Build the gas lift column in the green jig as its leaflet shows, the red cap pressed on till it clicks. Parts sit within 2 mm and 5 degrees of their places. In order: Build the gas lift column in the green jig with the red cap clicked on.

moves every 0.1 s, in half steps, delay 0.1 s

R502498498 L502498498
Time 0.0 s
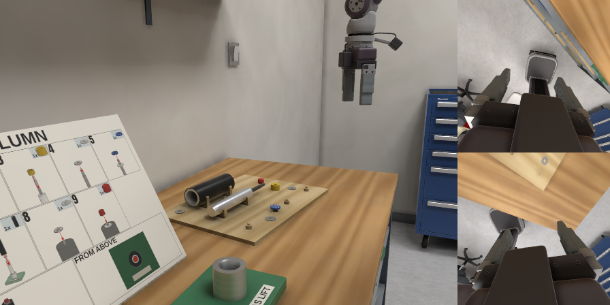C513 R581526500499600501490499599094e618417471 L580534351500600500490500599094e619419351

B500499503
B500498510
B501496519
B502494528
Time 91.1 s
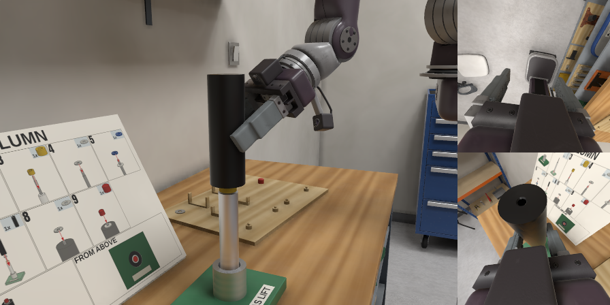C513 R497527382429557459450499586049e555427411 L644534315500600500410500544094e665419348

R504548502
R504550502
R504552502
R506544501
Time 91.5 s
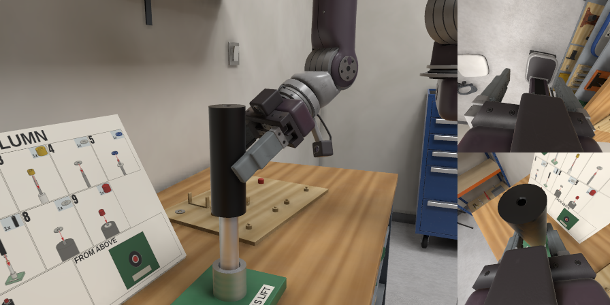C513 R497537382428557459450499586049e549437409 L644534315500600500410500544094e665419348

R506532503
R504522504
R506520501
R504510502
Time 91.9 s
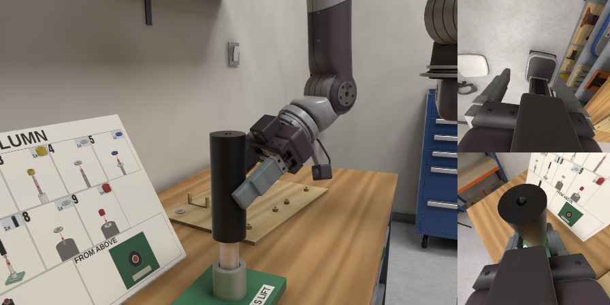C513 R497546382429557459450499586049e544445407 L644534315500600500410500544094e665419348

hold
hold
hold
R504498502500500500533
hold
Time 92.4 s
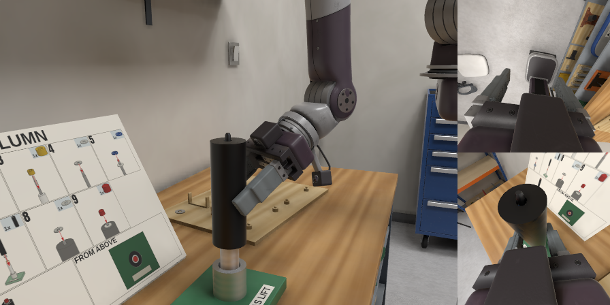C513 R497548382428556459450499586049e543447407 L644534315500600500410500544094e665419348

hold
hold
hold
hold
hold
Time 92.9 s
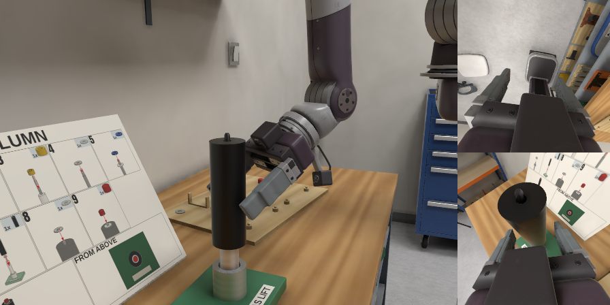C513 R497548382428557459450499586082e543447407 L644534315500600500410500544094e665419348

R515488508
R530476517
R547464529
R553462541502502498496
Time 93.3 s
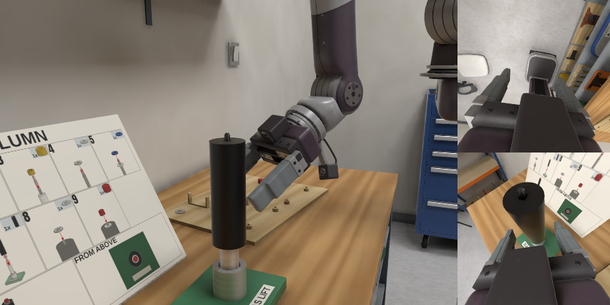C513 R500546383429557459450499586082e545444408 L644535315500600500410500544094e665419348

R527482562505512489500
R492508577510520481495
R471528586513524474500
R463536588515526474495
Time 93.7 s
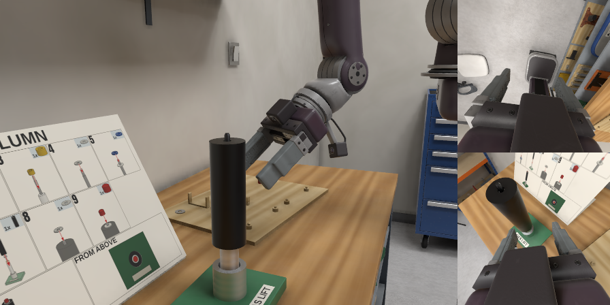C513 R504543398431565469458499591074e548437415 L644534315500600500410500544094e665419348

R459536591517526474500
R461534591515526474495
R461534589511528473500
R461534589509528473495
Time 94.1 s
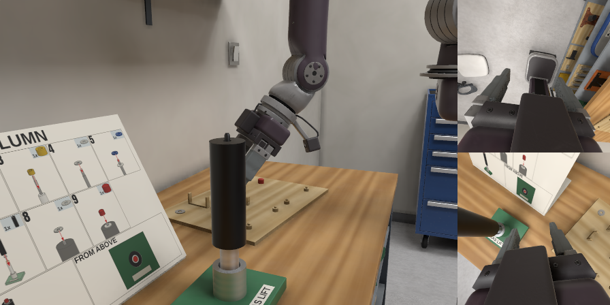C513 R495551416441580488474496597064e544437423 L644534315500600500410500544094e665419348

R459536591507528473500
R459536591505530473495
R459536591501530474500
R461534587499530474495
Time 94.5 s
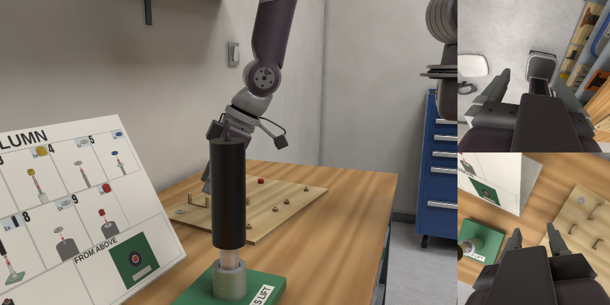C513 R486560435457590501494496600054e538442431 L644534316500600500410500544094e665419348

R468526574498524480500
R474518561497518486500
R480516554497516488500
R481518550497514488495
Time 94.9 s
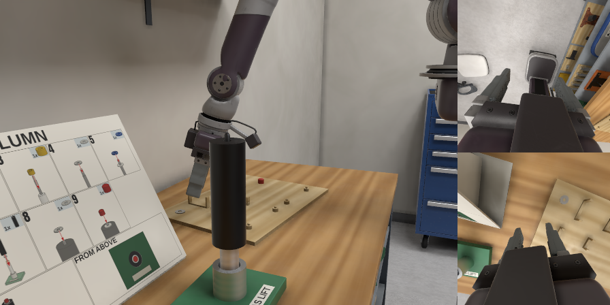C513 R479565449470595505509498600049e533451439 L644534315500600500410500544094e665419348

R470524563497518486500
R460532581494524485495
R457534585495526486500
R460532577497522490500
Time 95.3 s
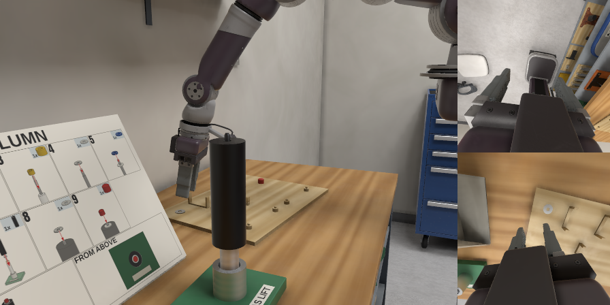C513 R472571464482598504524500597039e529462446 L644534315500600500410500544094e665419348

R472522557499516494500
R484514538500510498500
R492504519
Re496504504 Le498500502
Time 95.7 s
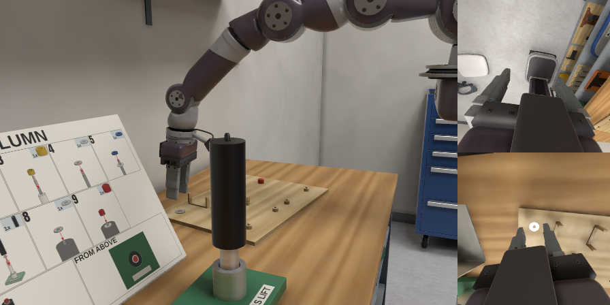C513 R467576475488599504534500594039e528479453 L644534316500600500410500544094e665419348

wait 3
R502498500
hold
R502498500
R500498500
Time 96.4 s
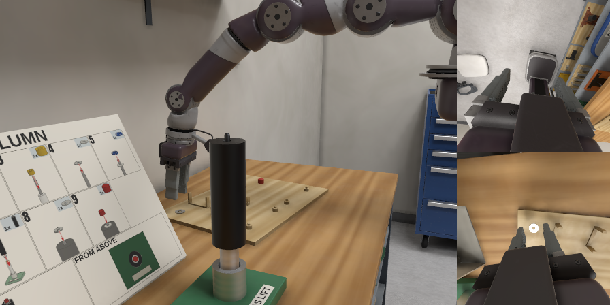C513 R466576475487599505534500594039e527479453 L644534316500600500410500544094e665419348

hold
hold
R502498500
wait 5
R504510498500502500497
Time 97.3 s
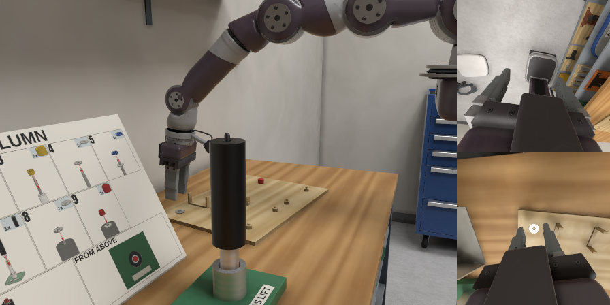C513 R466577475487599505534500594039e527480453 L644534316500600500410500544094e665419348

R504524496500502500496
R506532495
R506532497
R504524498
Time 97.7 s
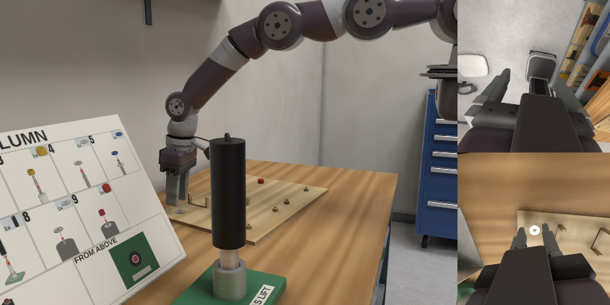C513 R466581474487599505534500594035e527484453 L644534316500600500410500544094e665419348

R502514500
R502508500500500502497
R502504500
R504502500500500500496
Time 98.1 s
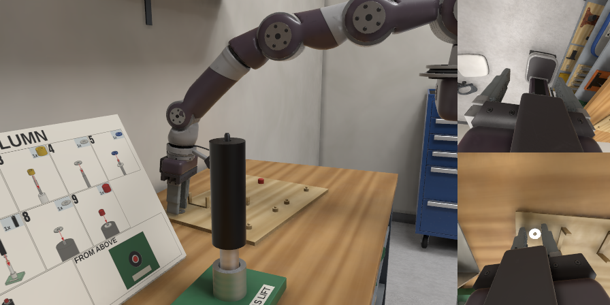C513 R466585474487599505534500594032e528488452 L644534316500600500410500544094e665419348

hold
hold
R502500502500500500472
hold
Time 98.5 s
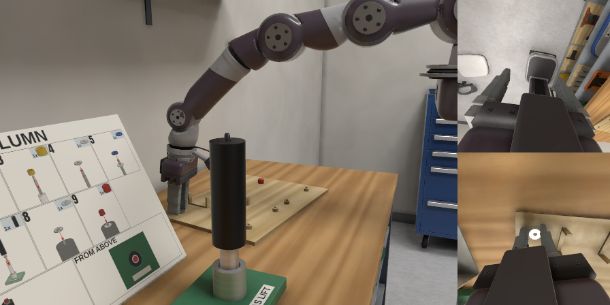C513 R467586474487599505534500594028e528489452 L644534316500600500410500544094e665419348

hold
hold
R502482500
R504462498
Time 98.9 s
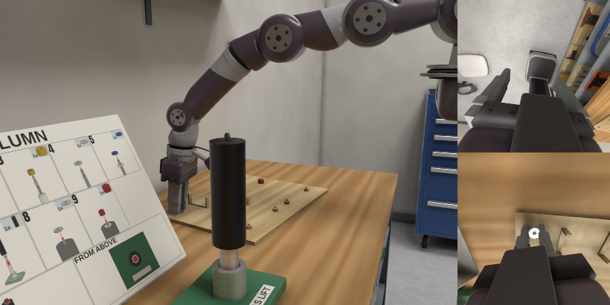C513 R466586474487599505534500594023e528489452 L644534316500600500410500544094e665419348

R507438487500498500500
R510438481500496500500
R509462487
R504488496
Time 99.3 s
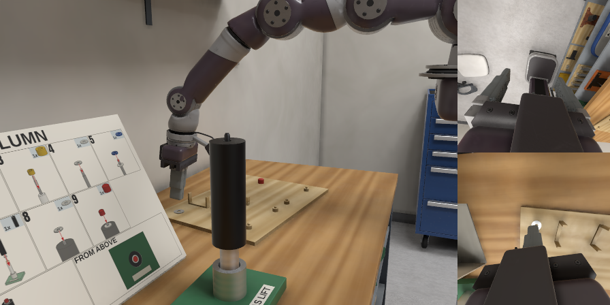C513 R467576472486599505533500594000e527476452 L644534316500600500410500544094e665419348

hold
R502498502500500500520
R502500504500500498500
R501502508497502494531
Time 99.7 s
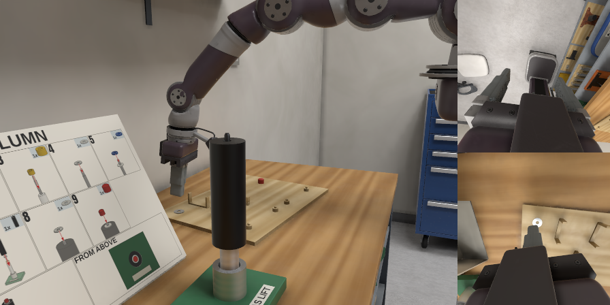C513 R467575471487599505533500594006e527475451 L644534316500600500410500544094e665419348

R501504510497502490500
R501504510497502490500
R503502506497500494500
hold
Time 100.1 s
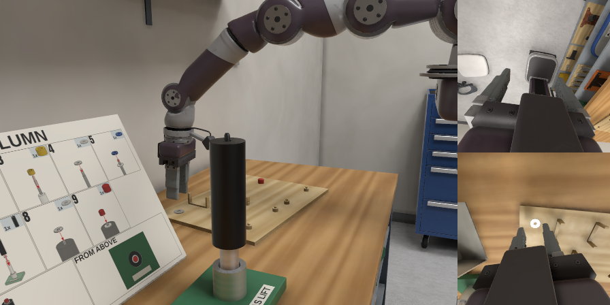C513 R467576473493600503534500594037e527481452 L644534316500600500410500544094e665419348

R502498500500500500500
hold
hold
hold
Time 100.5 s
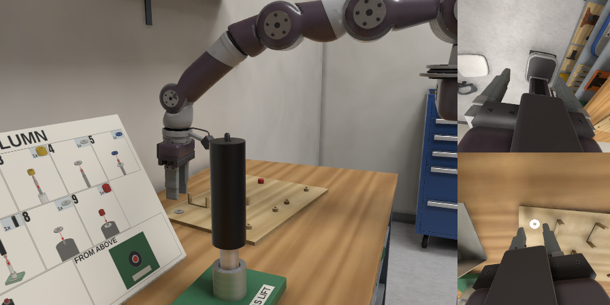C513 R467576473494600502534500594037e527483452 L644534316500600500410500544094e665419348

hold
hold
R504496502
hold
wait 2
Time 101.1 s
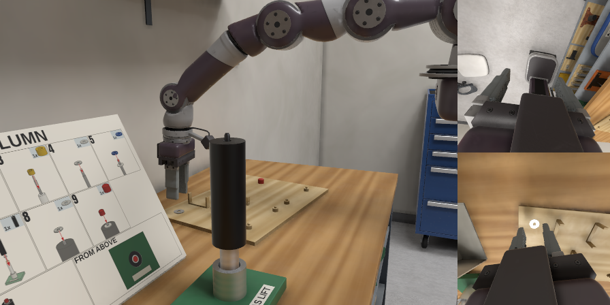C513 R467576473494600502534500594037e527483453 L644534316500600500410500544094e665419348

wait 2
R502508502
R502520502500500500497
R502532502
R502536502
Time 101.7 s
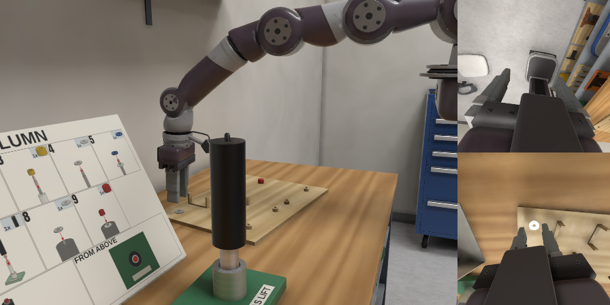C513 R467579474494600502534500594034e527486453 L644534316500600500410500544094e665419348

R502532500
R502522500
R502512500
R502506500
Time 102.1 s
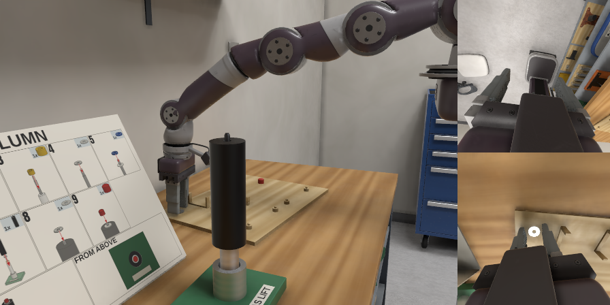C513 R467585474494600502534500594034e528495452 L644534316500600500410500544094e665419348

hold
hold
R504498502500500502494
hold
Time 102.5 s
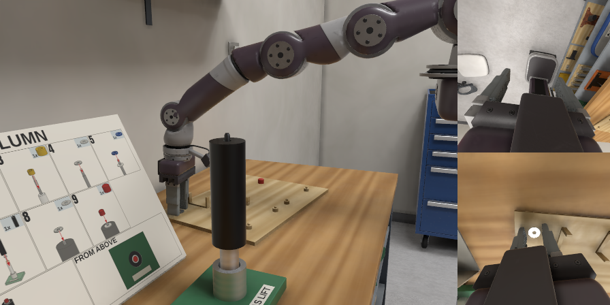C513 R467586474494600502534500594033e529497452 L644534316500600500410500544094e665419348

R502500500
hold
hold
hold
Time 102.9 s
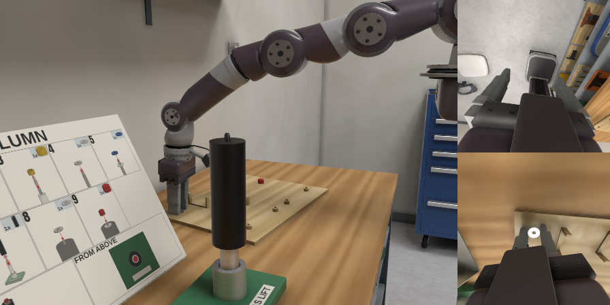C513 R467586474493600502534500594028e529496452 L644534316500600500410500544094e665419348

R502500500500500500472
hold
hold
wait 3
R504482500
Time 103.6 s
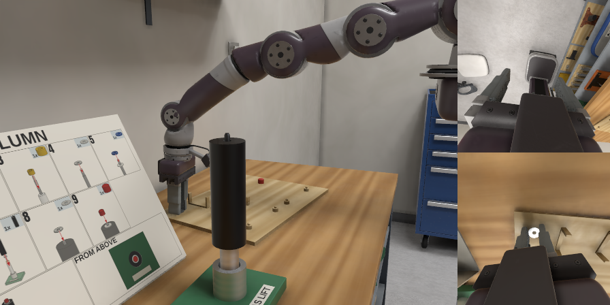C513 R467586474493600502534500594023e529497452 L644534316500600500410500544094e665419348

R504462498
R507436487500498500500
R513420470500496500500
R520418446500490498500
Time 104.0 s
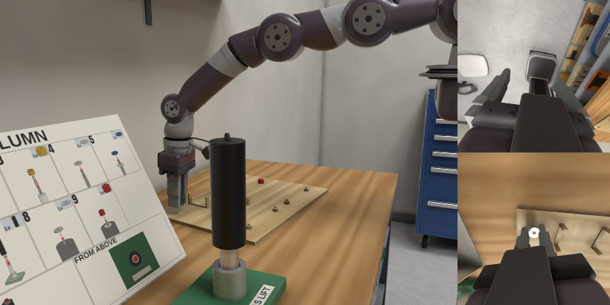C513 R467580473493600503533500594023e527485452 L644534316500600500410500544094e665419348

R528424425500484496500
R531430414500482498500
R531432410498480498500
R531434410498480496500
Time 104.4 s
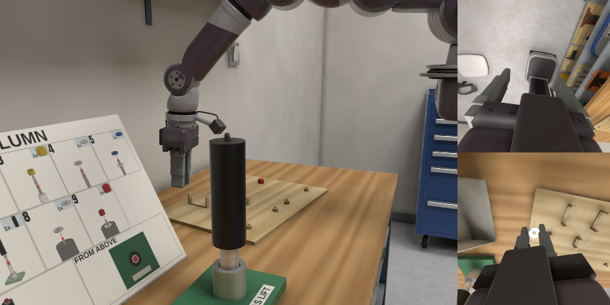C513 R472564459492600503524499597023e528461445 L644534316500600500410500544094e665419348

R531434410498480496500
R531434410498478498500
R533434410500478498500
R531436410500478498500
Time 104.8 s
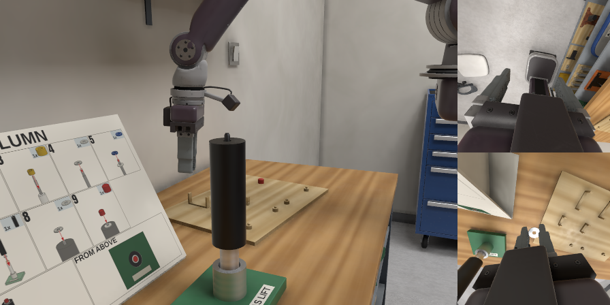C513 R478550439493600501509500600023e532445434 L644534315500600500410500544094e665419348

R531436408498476498500
R530436406498476498500
R531438408500476498500
R531440408500474498500
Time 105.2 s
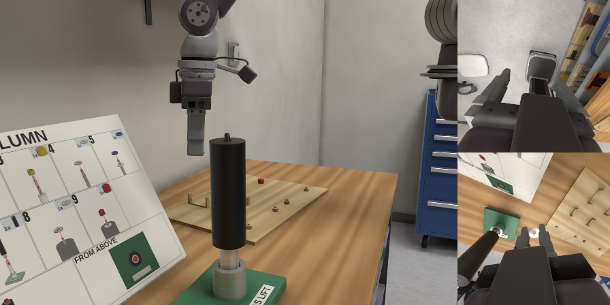C513 R484537420493600500492500600023e539433423 L644534315500600500410500544094e665419348

R530440406498474500500
R530442404498474500500
R530444404498474498500
R529450411498476498500
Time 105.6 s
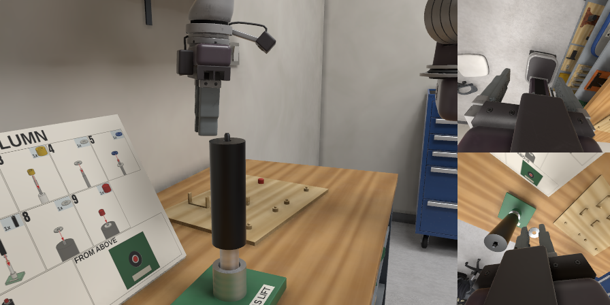C513 R490525400493600499474499597023e547425413 L644534315500600500410500544094e665419348

R526458421498478500500
R518470440500484500500
R512480461500490500500
R508488479498494500500
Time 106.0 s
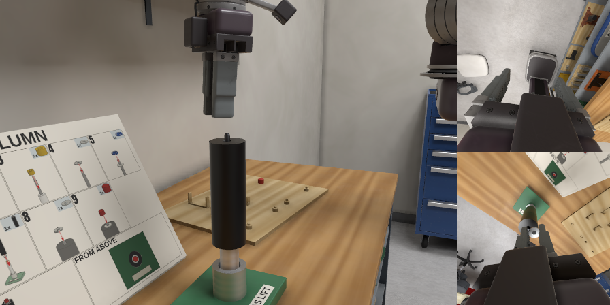C513 R495517383493600498460499592023e553422406 L644534315500600500410500544094e665419348

hold
hold
R502498502
hold
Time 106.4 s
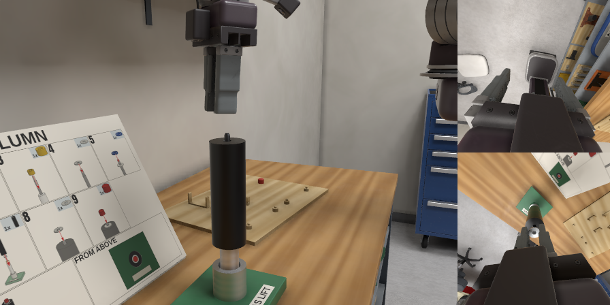C513 R495515381493600497457500590023e553422405 L644534316500600500410500544094e665419348

hold
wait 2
R506510503
R511524505
R511528505
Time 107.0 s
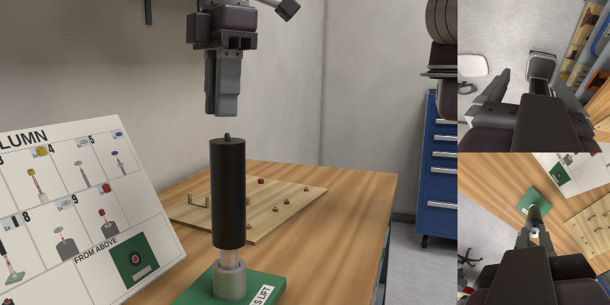C513 R496517381494600497457500591023e553422405 L644534315500600500410500544094e665419348

R506524503
R504520502
R504516502
R504514502
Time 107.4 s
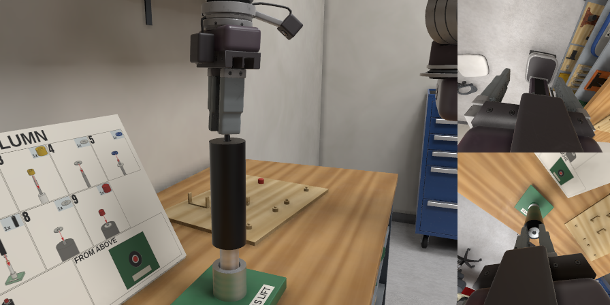C513 R497523381494600497457500591023e552424405 L644534315500600500410500544094e665419348

R502514502
hold
hold
hold
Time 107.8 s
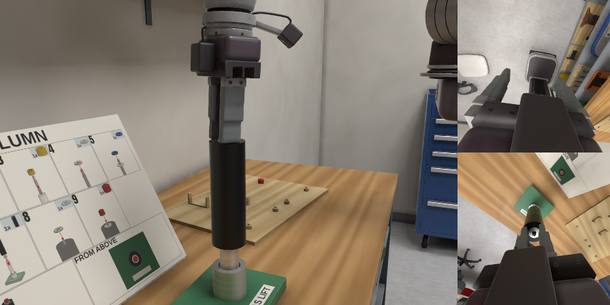C513 R497525381493600497457500591023e550425404 L644534315500600500410500544094e665419348

hold
R502500500500500500515
hold
hold
hold
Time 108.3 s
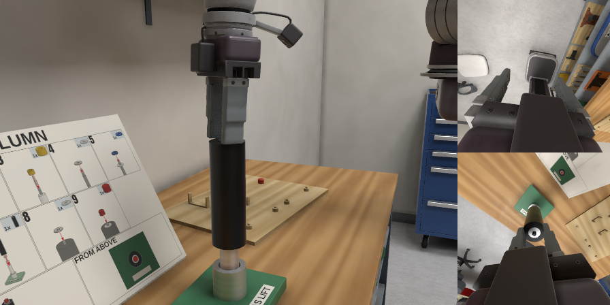C513 R497525381494600497457500591038e550425404 L644534315500600500410500544094e665419348

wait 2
R502484502
R505468506
R509466529498506504500
R516476559497514506497
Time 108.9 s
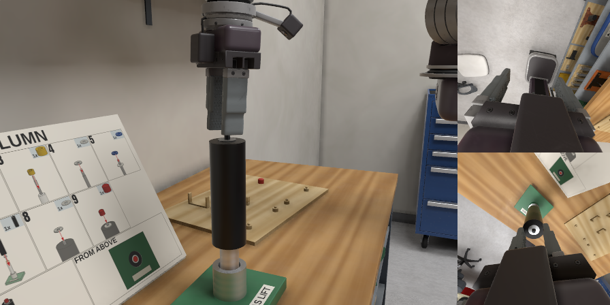C513 R497521382493600497458500591038e552424405 L644535315500600500410500544094e665419348

R521494582497520508500
R522510598499522508500
R523522604499524508500
R523526604499526508500
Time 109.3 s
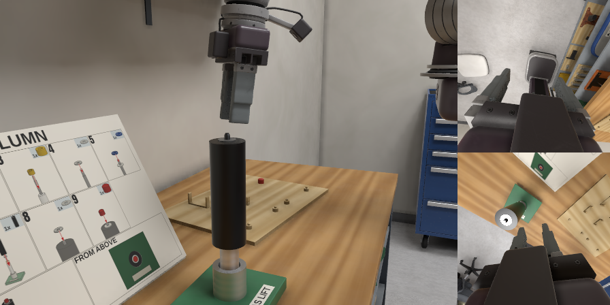C513 R501522400487599496471500596035e557417414 L644534316500600500410500544094e665419348

R523526604501528506500
R523528604501530506500
R523532606502530504500
R521532604502530502497
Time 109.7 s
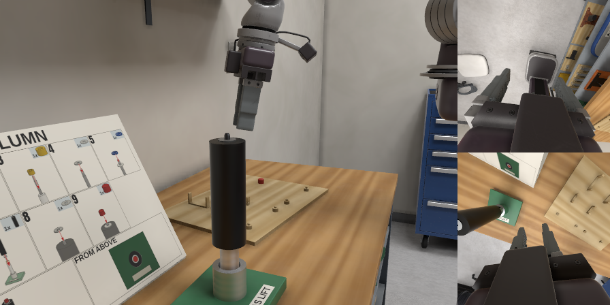C513 R505528422481598498492500600035e558416424 L644534315500600500410500544094e665419348

R519534605502532502497
R519536605502532502500e478516555 Le500500502
R519538605502532500500
R521538604502532500500
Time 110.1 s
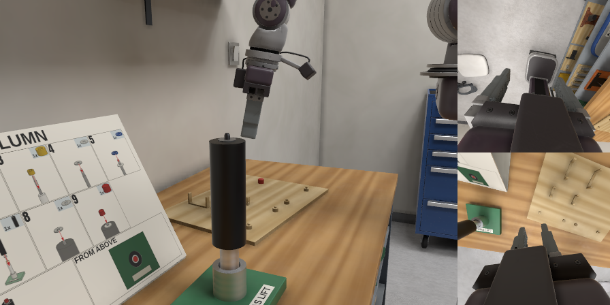C513 R509536444481598503515500599032e555419434 L644534316500600500410500544094e665419348

R521540604502532500500
R519540603502530498500
R519542603500528498500
R517542603500528498500
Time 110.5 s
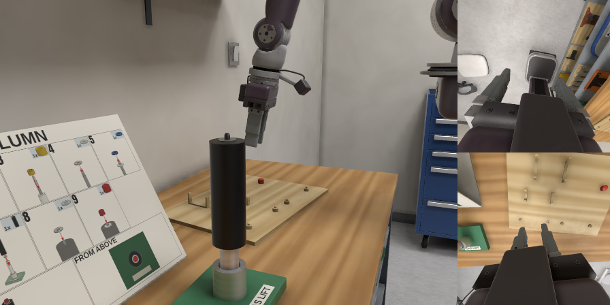C513 R513545466483598507537500593032e551425448 L644534316500600500410500544094e665419348

R517544603500528496500
R517544601500526496500
R516546599500526496500
R516546599500524496500
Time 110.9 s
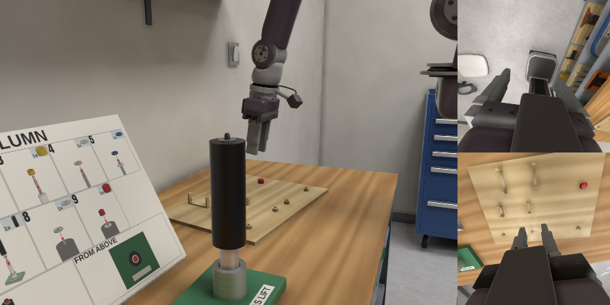C513 R515553485486599508552501585032e550435462 L644534316500600500410500544094e665419348

R516546599500522496500
R516546599500522496500
R516548599497520494500
R514546595498518496500
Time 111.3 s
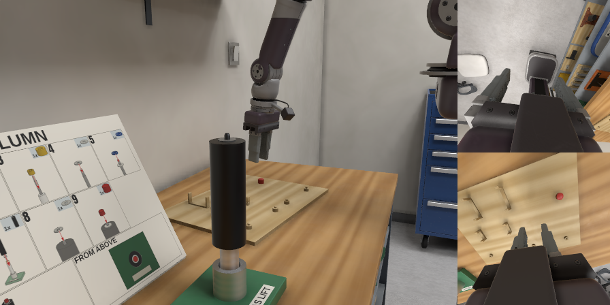C513 R519564508492599507567500574032e551447476 L644534316500600500410500544094e665419348

R513544587498516496500
R512538577500514498500
R508526557500510498500
R506516538500506498500
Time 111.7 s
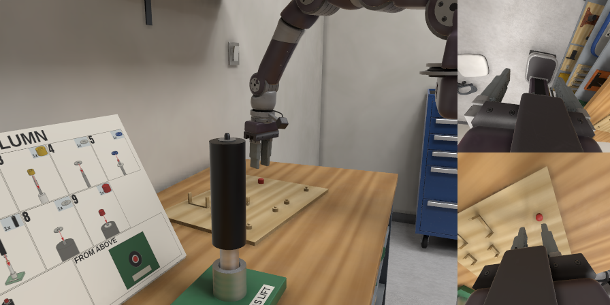C513 R522573526495600505575500566032e553463486 L644534316500600500410500544094e665419348

R502508518
hold
hold
R502498498
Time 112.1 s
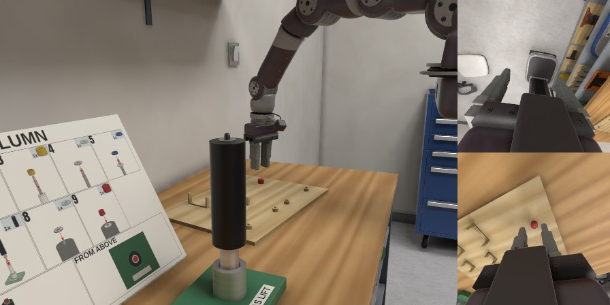C513 R522575530496600505576500565032e554468488 L644534316500600500410500544094e665419348

hold
hold
hold
R500498498
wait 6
R504510498
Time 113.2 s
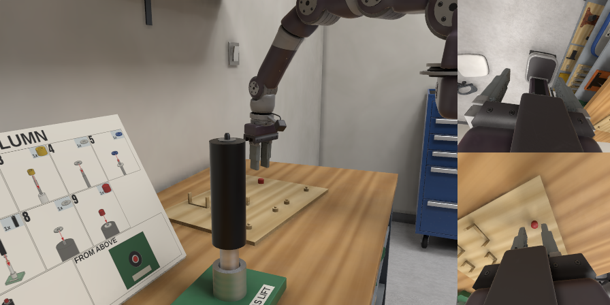C513 R522575529496600505576500565032e554468488 L644534316500600500410500544094e665419348

R504524496500502502500
R506536495
R506538497
R504532498
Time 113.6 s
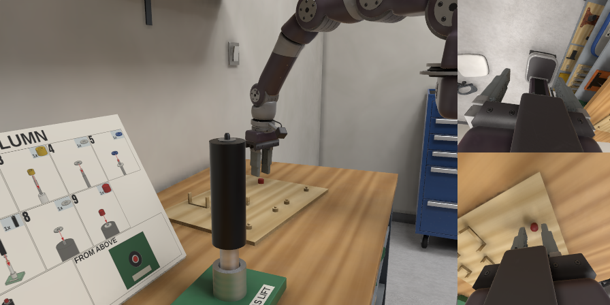C513 R523581529495600505577500564032e554472489 L644534316500600500410500544094e665419348

R502520498
R500510500502500500500
R502504498
hold
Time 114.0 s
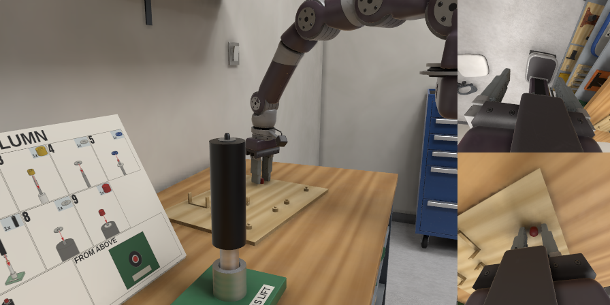C513 R523585529496600505577500564032e554476489 L644534316500600500410500544094e665419348

hold
hold
R502498500500500500468
hold
hold
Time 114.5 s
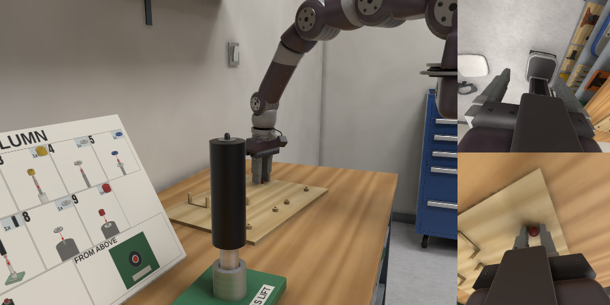C513 R523585529496600506577500564017e554477489 L644534316500600500410500544094e665419348

hold
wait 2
R502480498
R502462496
R498442482500498500500
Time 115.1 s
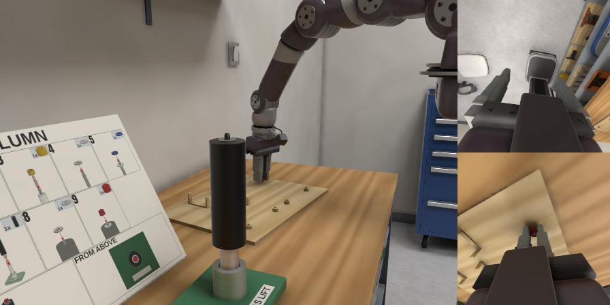C513 R523583529495600506577500564017e554475489 L644534316500600500410500544094e665419348

R496430464500494500500
R491432435498488500500
R486448409498484498500
R483456397498480498500
